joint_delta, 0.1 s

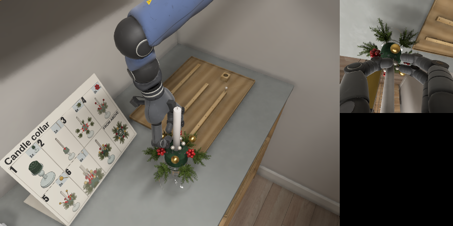R joints 102 30 -127 100 -69 16 -124, 698 -222 218, -25 -10 -96, 19 -98 5, 15, tips 0 -19 159, 15 18 160, -15 18 160. Torso joints 919. Base. Camera 400 226 898, 38 -57 -73, -83 -56 0

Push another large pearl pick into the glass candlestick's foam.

R500528519516516488553501t500500500i500500500m500500500 B500500500
